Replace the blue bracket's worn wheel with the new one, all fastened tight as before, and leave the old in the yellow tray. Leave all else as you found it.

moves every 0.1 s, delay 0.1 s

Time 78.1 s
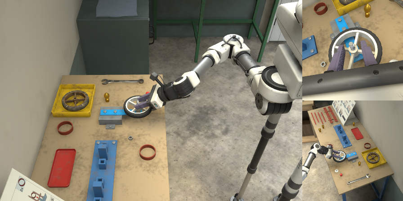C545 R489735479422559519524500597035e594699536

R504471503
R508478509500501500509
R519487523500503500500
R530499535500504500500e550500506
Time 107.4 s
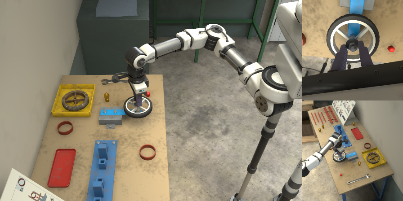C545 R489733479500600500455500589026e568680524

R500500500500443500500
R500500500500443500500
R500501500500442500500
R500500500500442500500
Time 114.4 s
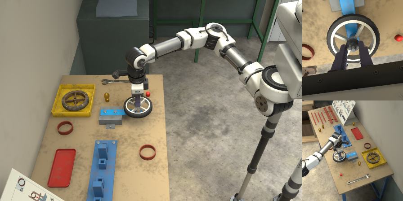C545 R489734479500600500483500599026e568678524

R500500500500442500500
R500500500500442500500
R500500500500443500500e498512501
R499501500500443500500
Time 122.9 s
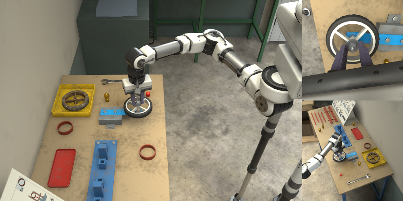C545 R489734479500600500408500460026e567686525

R500500500500442500500
R500500500501443500500
R500500500501455500500
R500500499500476499500
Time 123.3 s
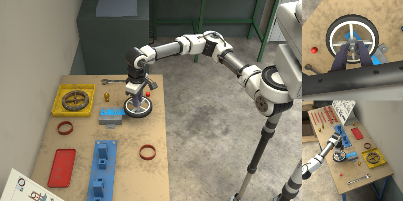C545 R489734479499600500466500406026e567688525

hold
R500500500500499500500
R500500501500500500474
hold
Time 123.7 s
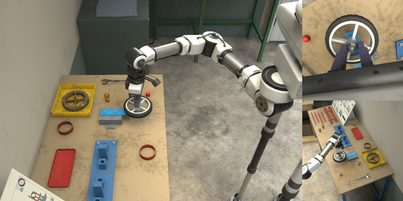C545 R489734479500600500487500401026e566689524

hold
hold
hold
hold
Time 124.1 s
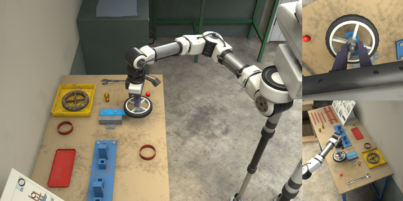C545 R489734479500600500486500401017e567689524

hold
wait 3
R500500499500523501500
R500500499500546501500e500499500
R500500499500559500500
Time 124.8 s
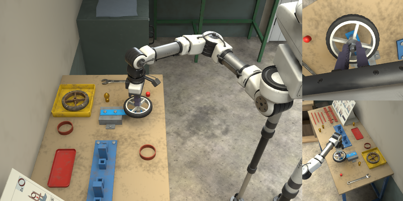C545 R489734479500600500477500403016e567688525

R500500499500560500500
R500500499500560500500
R500500499500559501500
R500500499500559500500
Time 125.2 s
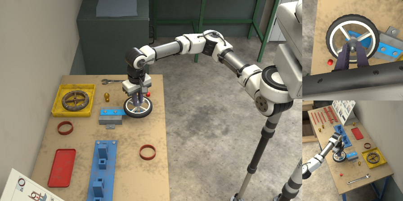C545 R489734479500600500413500451016e567687524

R500500499500560500500
R500500499500560500500
R500500499500560500500e500495499
R500500499500559500500
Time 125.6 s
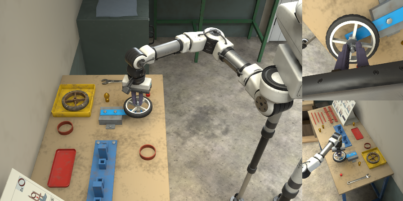C545 R489734479500600500405500531016e567684524

R500500499500559500500
R500500499500560500500
R500500499500560500500
R500500499500559500500
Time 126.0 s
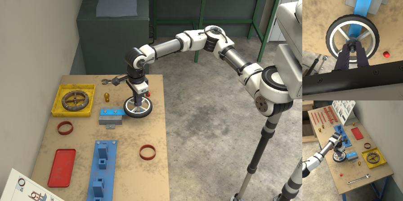C545 R489734479500600500458500591016e568681524

R500500499500558500500
R500500499500551500500e501494499
R500500499500543500500
R500500499500536500500
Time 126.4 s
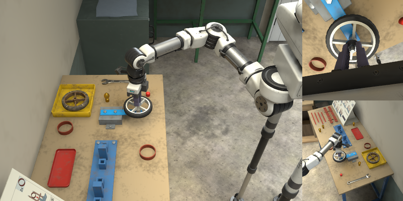C545 R489734479500600500535500594016e568678523

R500500499500531500500
R500500499500527500500
R500500499500523500500
R500500498500520500500
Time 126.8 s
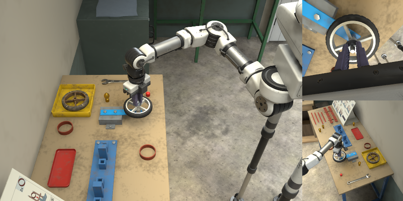C545 R489734479500600500571500570016e569675523

R500500498500518500500
R500500498500515500500
R500500499500513500500
hold
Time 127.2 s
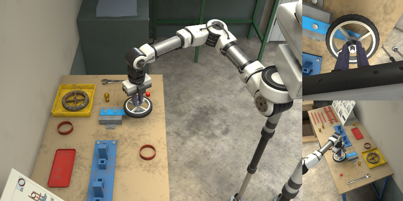C545 R489734479500600500585500553016e569674523

hold
hold
R500500499499506500500
R500500499499509500500
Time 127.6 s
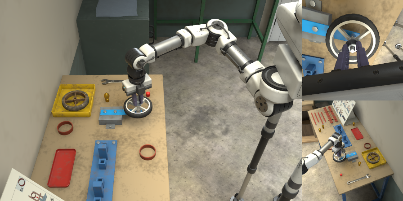C545 R489734479500600500588500548016e569674523

R500500499500510500500
R499500499500509500500
R499500500500507500500
hold
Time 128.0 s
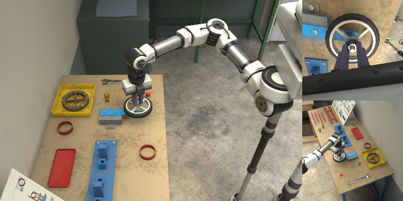C545 R489734479500600500592500539017e569673522

hold
R499500500500502500513
hold
hold
hold
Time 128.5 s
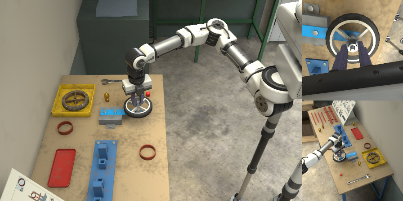C545 R489734479500600500593500537029e569673522

hold
hold
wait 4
R501489501
R501479501500499501500
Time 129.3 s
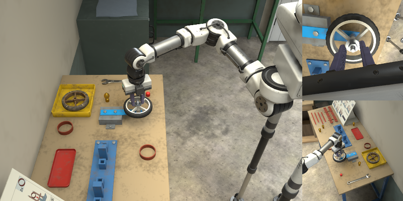C545 R489734479500600500593500536030e569673522

R502475505502496505500
R503481511504492509506e518493508
R505491518506489511500
R506501522506487512500
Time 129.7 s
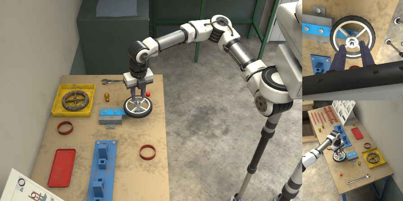C545 R490726481494600503591505541030e573669523

R507507523507487513500
R508509523508487513500
R508510522509488512500
R507511522509488512500
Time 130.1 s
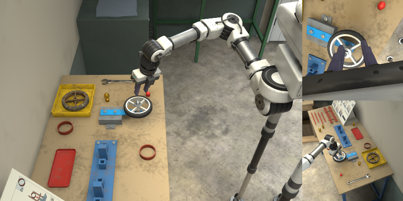C545 R493728490475596509580515558036e586670530

R506512522509488512500
R507512521510488511500
R507512521511488511500
R507513521512489511500
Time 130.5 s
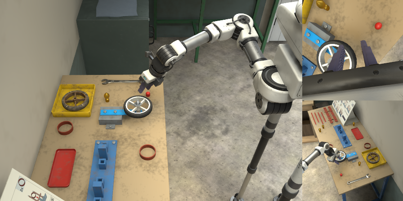C545 R495732499458589516566519572036e599674534

R507513521512489511500
R507513520512490511500
R507513519513490511500
R506514518514491510500
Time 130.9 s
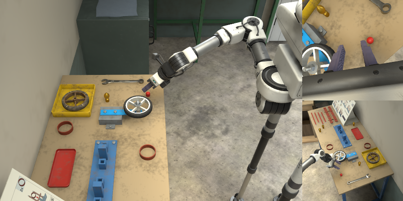C545 R498737507442578522551515585036e611679537

R506514518514491510500
R505514516513492509500
R504512511510494507500
R502509507507496505500
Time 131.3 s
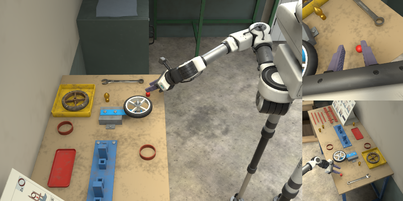C545 R500743514428564527539504592036e622687538

R501505503504498503500
hold
hold
hold
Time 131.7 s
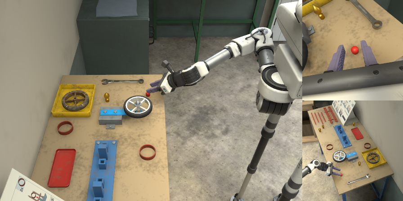C545 R501745516424559528535500594036e625692538

R496506502
R492513504
R492518503e491514501
R495518502e494513501
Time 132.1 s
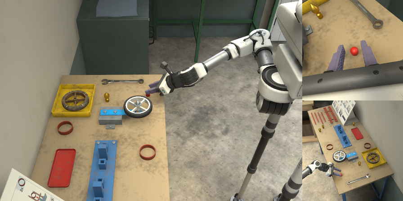C545 R499749517424559529535500594036e624694538

R498515501e498510501
R500511500
R500507500
hold
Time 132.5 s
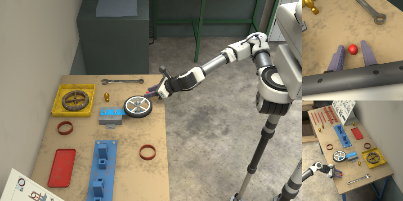C545 R498754517424559528535500594036e622698538

hold
R500500499500500500464
hold
hold
hold
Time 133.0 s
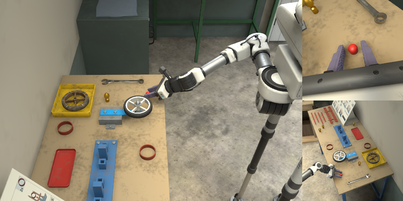C545 R498755517424559529535500594036e622699539

hold
hold
hold
hold
R500488499500499500500
